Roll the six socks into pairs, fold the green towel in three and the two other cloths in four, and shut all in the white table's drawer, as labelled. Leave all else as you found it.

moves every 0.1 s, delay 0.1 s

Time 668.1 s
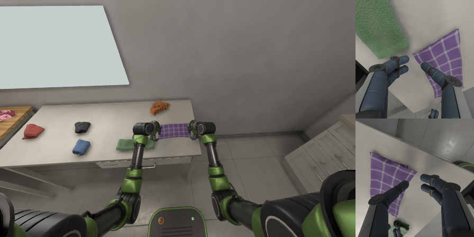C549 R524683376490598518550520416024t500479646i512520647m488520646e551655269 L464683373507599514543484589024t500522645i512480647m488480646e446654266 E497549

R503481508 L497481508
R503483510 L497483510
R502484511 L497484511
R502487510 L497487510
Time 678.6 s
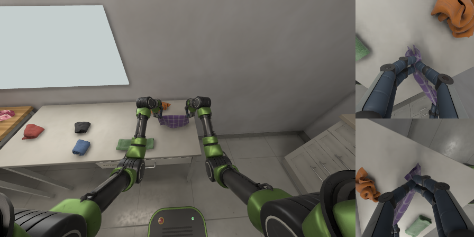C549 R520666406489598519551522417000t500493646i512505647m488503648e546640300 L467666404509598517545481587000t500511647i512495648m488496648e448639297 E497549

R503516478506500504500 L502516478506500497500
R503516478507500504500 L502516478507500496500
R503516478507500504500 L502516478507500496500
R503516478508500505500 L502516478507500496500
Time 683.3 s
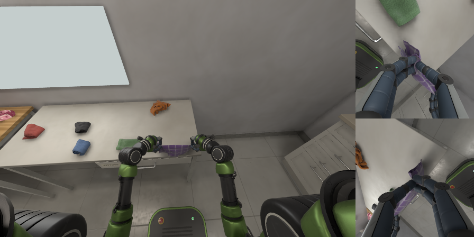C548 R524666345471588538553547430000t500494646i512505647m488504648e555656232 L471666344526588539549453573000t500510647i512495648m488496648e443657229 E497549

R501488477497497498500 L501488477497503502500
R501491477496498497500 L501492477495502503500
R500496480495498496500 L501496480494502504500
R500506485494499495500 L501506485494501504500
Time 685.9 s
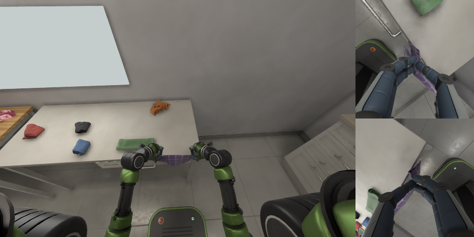C548 R524677334480595524560531426000t500494646i512505647m488504648e557656227 L472677333518595525556469577000t500510647i512495648m488496648e442656225 E497549

R499520508496502497500 L500520508496499503500
R499519510496502497500 L500519510496498503500
R499517513496502496500 L500517512495498504500
R499516515495502496500 L500516515495498504500
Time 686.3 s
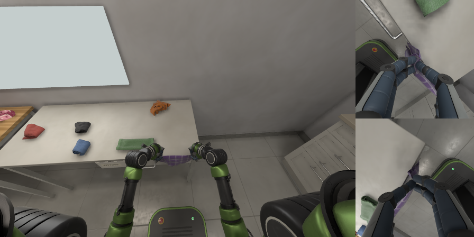C548 R524684337484597520560525424000t500494646i512505647m488504648e557656231 L472683336515597521555475579000t500510647i512495648m488496648e442657229 E497549

R499513517495502495500 L500513517494498504500
R499511519494502496500 L500511519494498504500
R499508520495502496500 L500508520494498504500
R499506521495502496500 L499507521495498504500
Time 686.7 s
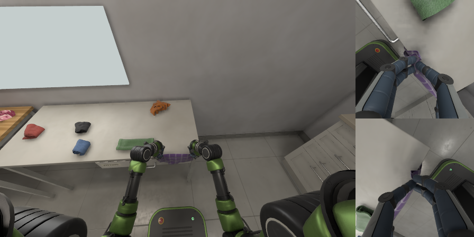C548 R523688342489598515559519422000t500494646i512505647m488503648e556657238 L472688341510598515554482582000t500510646i512495648m488496648e443658235 E497549

R499505521495502496500 L499505521495498503500
R499504521495502496500 L499504521495498503500
R499503522496501497500 L500503522496498503500
R500502522496501497500 L500502522496498503500
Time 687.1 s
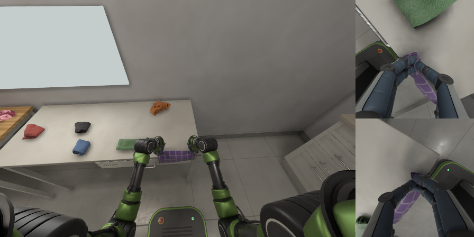C548 R523690349493599509558511419000t500494646i512505647m488503648e554658248 L471690348506599509553489584000t500510646i512495648m488496648e445658245 E497549

R499502522497502497500 L500501523497498503500
R499501522497502497500 L499501522497498502500
R499501522497502498500 L499501522497499502500
R499500522497502498500 L499501522497499502500
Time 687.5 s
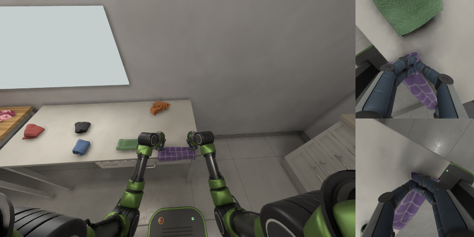C548 R523691357497600505557505418000t500494646i512505647m488503647e552657257 L471691355503600505551495586000t500510646i512495648m488496648e446657255 E497549

R500500522497502498500 L499500523497499502500
R500500522 L499500523497498502500
R499500522498501498500 L499500522497498502500
R499500522498501498500 L499500522
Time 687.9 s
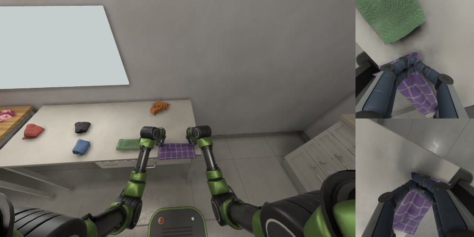C549 R523692365499600501555501417000t500494646i512505647m488503647e550655268 L471692364500600500550500587000t500510646i512495648m488496648e448654266 E497549

R499500522497501498500 L499500521498499502500
R499500522497501498500 L499500522498499501500
R500500523497501498500 L500500522497499502500
R500500523498501498500 L500500522497499501500
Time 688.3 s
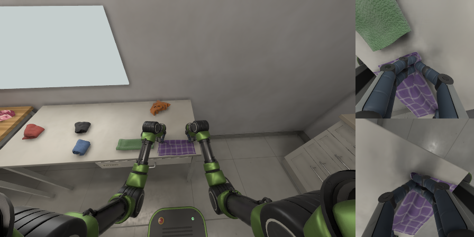C549 R523692371501600498554497416000t500494646i512505647m488503647e548653275 L471692370499600498549503587000t500510646i512495648m488496648e449652272 E497549

R500500522498501498500 L500500522497499502500
R499500522498501498500 L499500522
R499500522498501498500 L499499522498499502500
R499500521498501499500 L499499521498499501500
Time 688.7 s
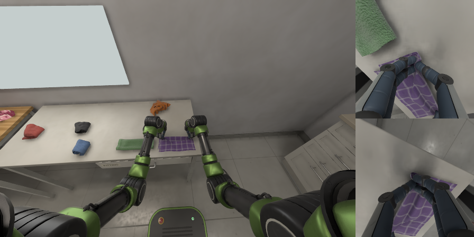C549 R522692379504600494553493416000t500494646i512505647m488503647e547650283 L471692378497600494548507588000t500510646i512495648m488496648e450648281 E497549

R499500517498501499500 L499499518498499501500
R500500513 L499500513
hold
hold
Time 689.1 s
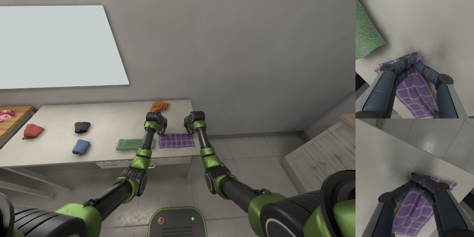C549 R522693385505600492552490415000t500494646i512505647m488503647e545646290 L470692384496600491547510588000t500510646i512495648m488496648e451645288 E497549

hold
R500499499
hold
hold
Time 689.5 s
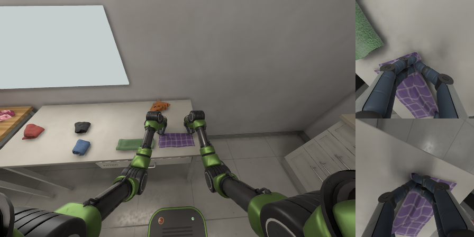C549 R522693386505600492552491415000t500494646i512505647m488503647e545646291 L470692385496600492547509588000t500510646i512495648m488496648e451644289 E497549

R500499501t500512494i500491496m500491495 L500499501t500486494i500511495m500510495
R499499502t500501497i500502498m500502498 L501499503t500497496i500500497m500499497
R499499504501500500500t500488499i500513499m500512499 L501499505t500508499i500488499m500487499
R498499505t500484500i500517500m500512499 L501499505501500500500t500513499i500484499m500483499
R498499505501500501500t500483501i500516501m500518501 L501499505t500514501i500484500m500483501
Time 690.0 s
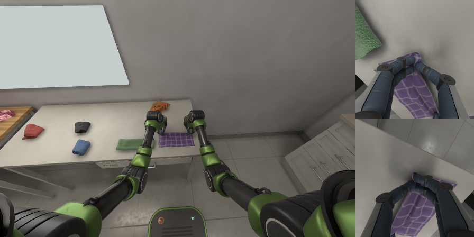C549 R522693387505600492552491415004t500489645i512510646m488509646e545645292 L470692386496600492547510588006t500513645i512490646m488490646e452644290 E497549

R498498504501500501500t500491501i500509501m500512501 L501498504t500508500i500491500m500490500
R499499502t500497500i500503500m500507500 L501499502501500499500m500496500
Rm500502500 L501499501
hold
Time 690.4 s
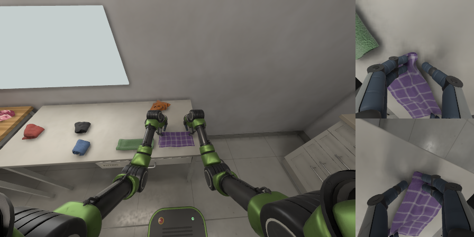C549 R521693389504600493552492415028t500477646i512522647m488522647e545645293 L471692387496600493547508588029t500524645i512478647m488478646e452643291 E497549

Lt500499500
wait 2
R500499503501500501500 L500499503501500500500
R500498508503500501500 L499498507502500499500
R500496512504500502500 L499496511504500498500
R501493513505500502500 L498493513505500498500
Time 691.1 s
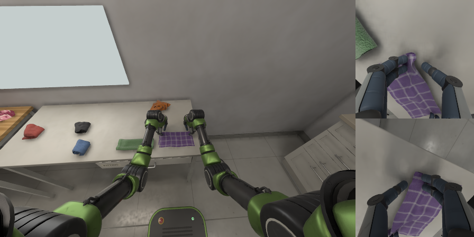C549 R521692390503600494552493415028t500477645i512522647m488522647e545644294 L471692389497600494547507588028t500523645i512478647m488478646e452643291 E497549

R502488511504500503500 L498488511505500498500
R502483507504500502500 L497483507504500498500
R503479504504500502500 L497479503504500498500
R503478500504500502500 L497478500503500498500
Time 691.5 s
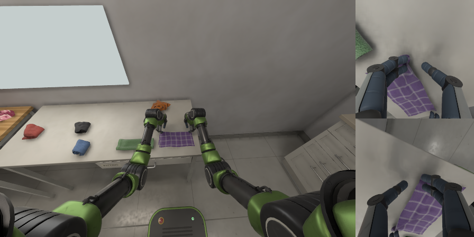C549 R522689394501600499552498415028t500477645i512522647m488522647e546644295 L470689393499600499547502588028t500523645i512478647m488478646e451642292 E497549

R503478498503500502500 L497478498504500498500
R503478497503500502500 L497479497504500498500
R504479496503500502500 L496479495504500498500
R504479494504500502500 L496479494503500498500
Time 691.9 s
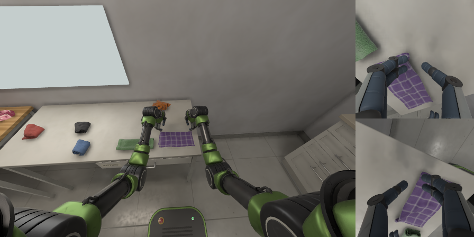C549 R523682394499600503552503415028t500477645i512522647m488522647e546644294 L469682393501600503547497588028t500523645i512478647m488478646e450643291 E497549

R505480492504500502500 L496479493503500498500
R504480492504500502500 L496480491503500498500
R504484492502500502500 L497484491503500499500
R503488493501500502500 L498488493502500499500
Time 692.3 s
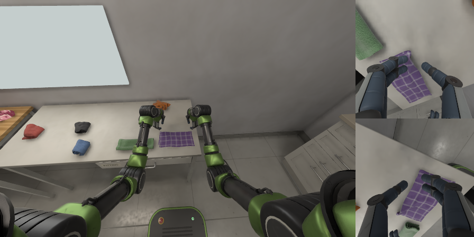C549 R524676393496600507552508415028t500477645i512522647m488522647e547646291 L468676391504600507547492588028t500523645i512478647m488478646e449644289 E497549

L499493496
hold
hold
hold
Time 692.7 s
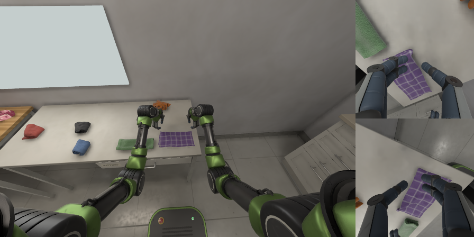C549 R525673391494599508552510415028t500477645i512522647m488522647e548647290 L467673390505600509547490588028t500523645i512478647m488478646e449645287 E497549

R498499498500497499500t500499500i500501500m500501500 L501499493502503502500t500501500i500499500m500499500
R496499498500494499500 L503499488503506503500
R494499498500491499500 L505500481504511506500
R493499498499488499500 L507500477505513507500
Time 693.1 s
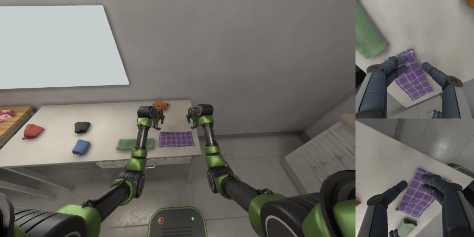C549 R524673391495600508555510417029t500476645i512523647m488523647e548646290 L468673388503599510550490586029t500523645i512477647m488477646e449646286 E497549

R492500497499487498500 L508500475505515508500
R491500497499486498500 L509501475505515508500
R490501497499487498500 L510501476505515509500
R490501497499487498500 L510502477506515509500
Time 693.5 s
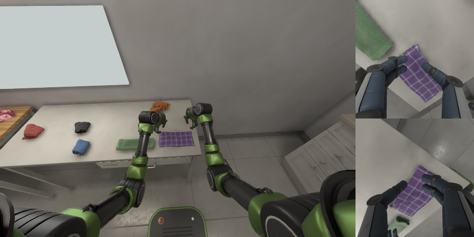C549 R521673390496600506567507426030t500476646i512523647m488523647e547645292 L471673380496599516565490575030t500524645i512477647m488477646e449650278 E497549

R489501497499487498500 L510501478506516509500
R489502497499486498500 L511502478505516508500
R489502497499486499500 L511502480505515508500
R489503497499486499500 L512503481505515508500
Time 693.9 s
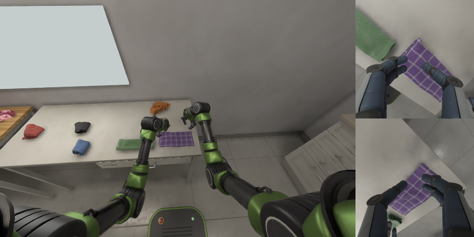C549 R517674390498600504579504439030t500476646i512523647m488523647e546644295 L474674373489596525580493560030t500524645i512477647m488477646e450653269 E497549

R488503497499487499500 L512503482506515508500
R488503497499487498500 L513503483506516509500
R487503497499487498500 L513504485506516509500
R488504496498486498500 L513504487505515509500
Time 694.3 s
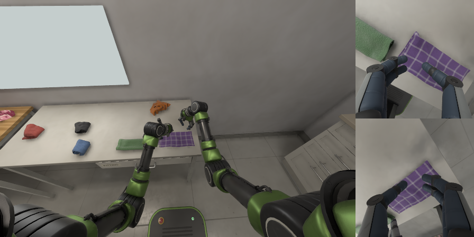C549 R514675389499600503586503450030t500476646i512523647m488523647e545643296 L478675368485593533588497547030t500524645i512477647m488477646e450655264 E497549

R488504496498486498500 L513504488505515508500
R487504496499486499500 L514504489506515508500
R487504497499487499500 L514505490506515508500
R486505496499487498500 L514505492506515508500
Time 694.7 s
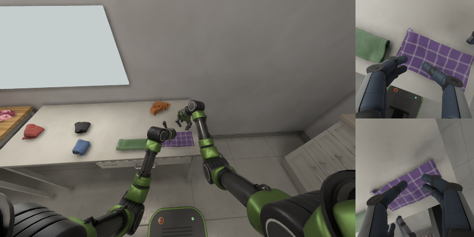C549 R510677388500600501593500464030t500476646i512523647m488523647e543641298 L482676364483589542595504531030t500524645i512477647m488477646e450656259 E497549

R486505496499487498500 L514506494505515508500
R486506496499486498500 L514506496505516508500
R485507496499486499500 L516507498504515506500
R484509496499486499500 L517509498503514504500
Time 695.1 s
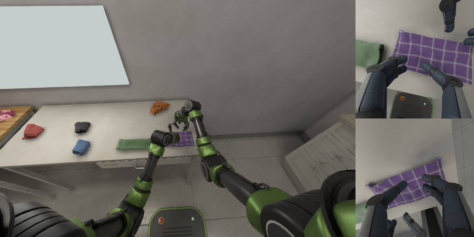C549 R505679387503600500598497479030t500476646i512523647m488523647e541639301 L487678363483585550598512514030t500524645i512477647m488477646e450656256 E497549

R482513495500487500500 L519513499501514502500
R481516495500487500500 L521516499501514500500
R482519495500487500500 L520520500500514500500
R484521496500487500500 L518522500500513499500
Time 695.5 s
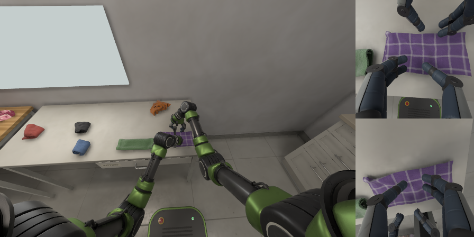C549 R499683386503600500600497494030t500476646i512523647m488523647e539638302 L493683363489584554599514498030t500524645i512477647m488477646e450656256 E497549

R489523497500490500500 L512523500500510500500
R494523498500492501500 L507523499500508500500
R498519498 L503519499
R500514499 L501515499
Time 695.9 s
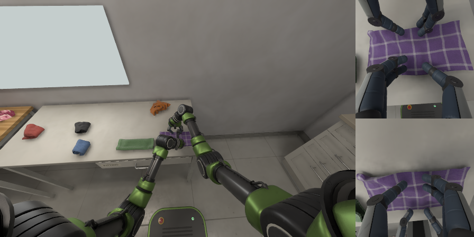C549 R496691385503600500600497506030t500476646i512523647m488523647e537636303 L498690363495584555598514487030t500524645i512477647m488477646e451656256 E497549

R500508499
hold
hold
L500500499
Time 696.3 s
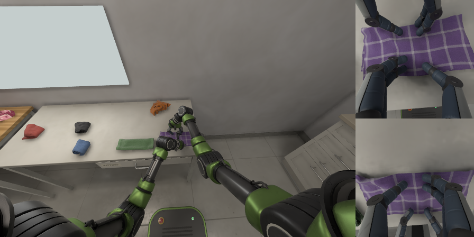C549 R496694386502600500600498507029t500477645i512523647m488523647e537636304 L498693363496584555598514486030t500524645i512477647m488477646e450656256 E497549

hold
L500500499
Lt500501501
Rt500499501
L500501499
hold
Rt500498501
Rt500498500
hold
Lt500502500
hold
Rt500504501i500495500m500495500 Lt500495500i500505500m500505500
Rt500504500 Lt500496500
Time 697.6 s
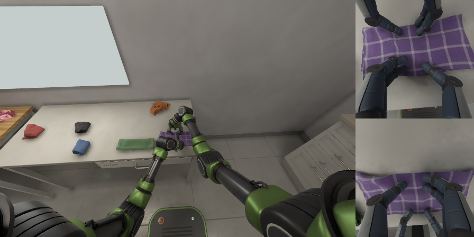C548 R496694386502600500600498507029t500476645i512523647m488523647e537636304 L498693363496584555598514486029t500523645i512477647m488477646e450656256 E497549

Rt500504500i500495500m500495500 Lt500496500i500505500
Rt500505500i500495500m500494500 Lt500495500i500505500m500505500
Rt500505500i500495500m500495500 Li500505500m500505500
Ri500495500m500494500 Lt500495500i500505500m500505500
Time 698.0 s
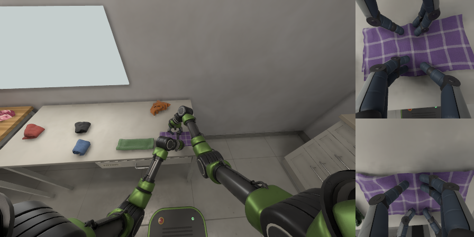C548 R496694386502600500600498507020t500480645i512517647m488518647e537636304 L498693363496584555598514486021t500519645i512482647m488480647e450656256 E497549

Rt500505500i500495500m500494500 Lt500495500i500505500m500506500
Rt500505500i500495500m500494500 Lt500495500i500505500
Ri500495500m500494500 Lt500495500i500505500m500506500
Rt500505500i500494500m500494500 Lt500495500i500505500m500506499
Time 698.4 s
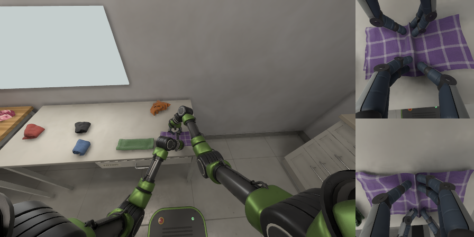C548 R496694386502600500600498507007t500487645i512511647m488511647e537636304 L498693364496583555598515486009t500512645i512489647m488483647e450656256 E497549

Rt500505500i500494500m500494500 Lt500495500i500505500m500507499
Rt500505500i500494500m500494500 Lt500495500i500505500m500507499
Rt500505500i500494500m500493500 Lt500495500i500506500
Rt500502499i500498499m500497499 Lt500495500i500506500m500501500
